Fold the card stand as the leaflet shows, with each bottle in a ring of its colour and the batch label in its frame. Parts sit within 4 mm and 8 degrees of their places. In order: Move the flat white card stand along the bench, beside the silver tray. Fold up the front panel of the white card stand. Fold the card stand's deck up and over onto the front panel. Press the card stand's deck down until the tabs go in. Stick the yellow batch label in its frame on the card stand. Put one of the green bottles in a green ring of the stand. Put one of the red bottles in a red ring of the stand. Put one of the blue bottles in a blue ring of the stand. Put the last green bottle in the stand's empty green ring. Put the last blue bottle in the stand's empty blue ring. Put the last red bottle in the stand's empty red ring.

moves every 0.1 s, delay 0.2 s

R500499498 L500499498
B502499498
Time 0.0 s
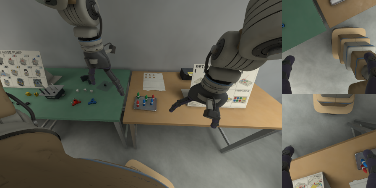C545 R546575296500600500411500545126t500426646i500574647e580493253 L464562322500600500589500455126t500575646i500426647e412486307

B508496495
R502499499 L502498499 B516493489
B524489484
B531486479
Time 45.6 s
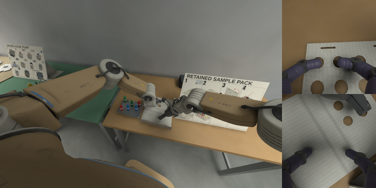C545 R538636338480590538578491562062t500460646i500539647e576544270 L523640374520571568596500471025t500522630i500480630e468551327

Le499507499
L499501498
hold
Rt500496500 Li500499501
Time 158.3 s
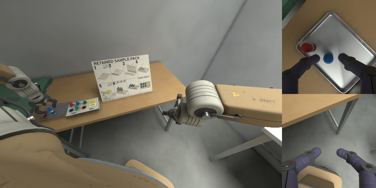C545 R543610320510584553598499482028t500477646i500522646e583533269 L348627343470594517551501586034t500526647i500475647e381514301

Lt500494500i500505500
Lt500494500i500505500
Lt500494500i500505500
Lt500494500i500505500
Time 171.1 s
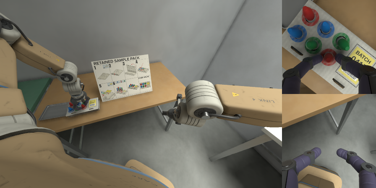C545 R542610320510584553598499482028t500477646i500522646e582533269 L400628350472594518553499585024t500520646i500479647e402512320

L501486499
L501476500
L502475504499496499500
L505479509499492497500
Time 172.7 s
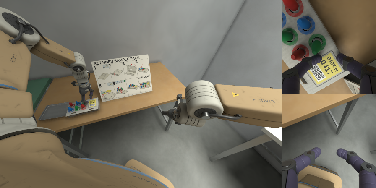C545 R542610320510584553598499482028t500477646i500522646e582533269 L405627363480598504521500598026t500522646i500479647e409515325

L498498498
L496498497
L495497497
L495496498
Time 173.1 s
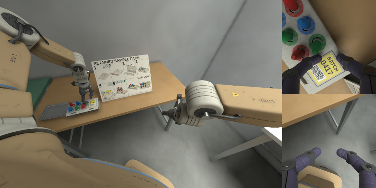C545 R542610320510584553598499482028t500477646i500522646e582533269 L405627363480598505522500598026t500522646i500479647e408515325

L495495499
L496495500
L496496500
L496497500
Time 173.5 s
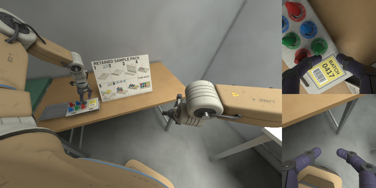C545 R542610320510584553598499482028t500477646i500522646e582533269 L403626363480598504522500598026t500522646i500479647e407515324

L497497499
hold
hold
hold
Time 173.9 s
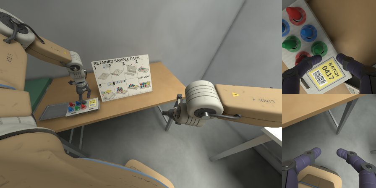C545 R542610320510584553598499482028t500477646i500522646e582533269 L401626364480598505522500598026t500522646i500479647e406515323

L503496498
L506492498
L505484499
L502477498
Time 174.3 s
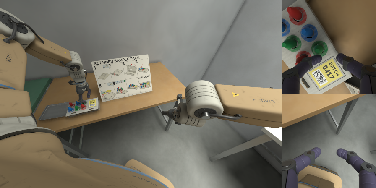C545 R542610320510584553598499482028t500477646i500522646e582533269 L402625364480598505522500598026t500522646i500479647e406514323

L499472494
L497470488
L491466479
L486461470
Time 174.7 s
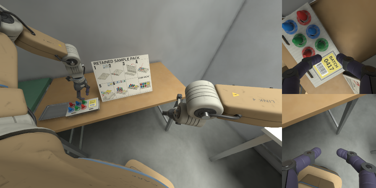C545 R542610320510584553598499482028t500477646i500522646e582533269 L402615362480598505522499598026t500522646i500479647e404507319

L483460465
L484462465
L490476477
hold
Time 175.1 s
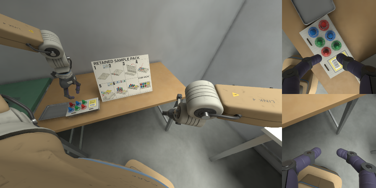C545 R542610320510584553598499482028t500477646i500522646e582533269 L396599349480598506522499598026t500522646i500479647e394497304

hold
hold
L502512508501506503500
L504527517502512505500
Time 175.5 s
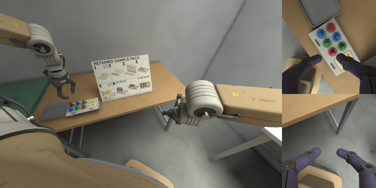C545 R542610320510585552598499482028t500477646i500522646e582533269 L395597347480598505522500598026t500522646i500479647e394495302

L506535522502514505500
L506535521502514505500
L504531517502512504500
L503526511502508503500
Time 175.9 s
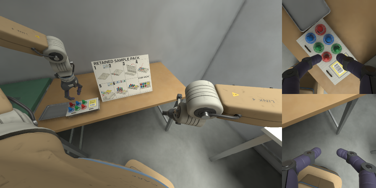C545 R542610320510584553598499482028t500477646i500522646e582533269 L396609355475596509536500593026t500522646i500479647e397501310

L502523505502504502500
L501521501
L501520499
L500518499
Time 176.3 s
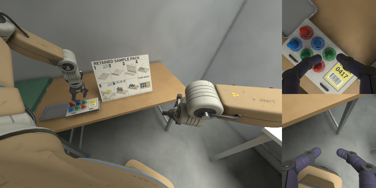C545 R542610320510584553598499482028t500477646i500522646e582533269 L397622360472595514546501589026t500522646i500479647e402510319

L500511499
L500503498
hold
hold
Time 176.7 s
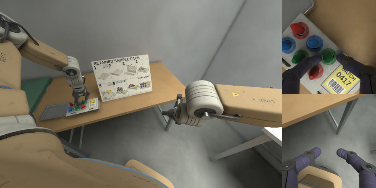C545 R542610320510584553598499482028t500477646i500522646e582533269 L397627360472595514546500589026t500522646i500479647e403514321

Lt500495500i500505500
hold
Lt500495500i500505500
L500498498t500495500i500505500
Lt500495500i500505500
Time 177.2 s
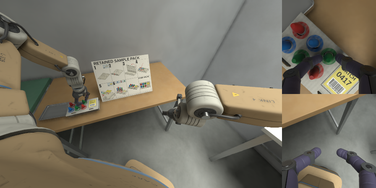C545 R542610320510584553598499482028t500477646i500522646e582533269 L397627360472595514546500589020t500518646i500482647e403514321

Lt500498499i500503499
Lt500495497i500510496
Lt500491496i500516493
L500497499t500489496i500516493
